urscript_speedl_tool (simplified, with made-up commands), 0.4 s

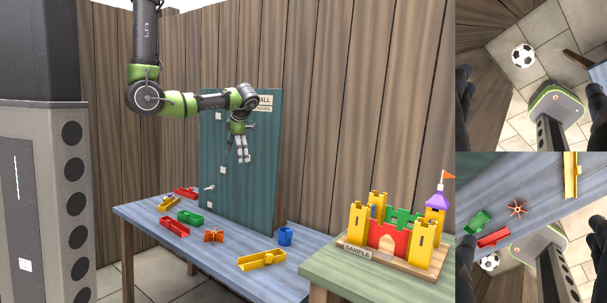R 38 219 1077, 0 100 1, 37 0 -93, 126, tips 0 -75 146, 12 74 147, -12 74 147. L -867 221 1475, -2 100 4, 99 1 16, 126, tips 0 75 145, 12 -74 147, -12 -74 147. Base. Camera 588, 1 18 98, 100 -4 0

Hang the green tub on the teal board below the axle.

right: speedl(in_tool([0.000, 0.001, 0.107, 0.00, 0.00, 0.00]), a=5)
right: rq_move(0)
right: set_thumb([0.000, 0.000, 0.000])
right: set_index([0.000, 0.000, 0.000])
right: set_middle([0.000, 0.000, 0.000])
left: speedl(in_tool([-0.005, 0.001, 0.106, 0.00, 0.00, 0.00]), a=5)
left: rq_move(0)
left: set_thumb([0.000, 0.000, 0.000])
left: set_index([0.000, 0.000, 0.000])
left: set_middle([0.000, 0.000, 0.000])
set_base([0.000, 0.000, 0.000])
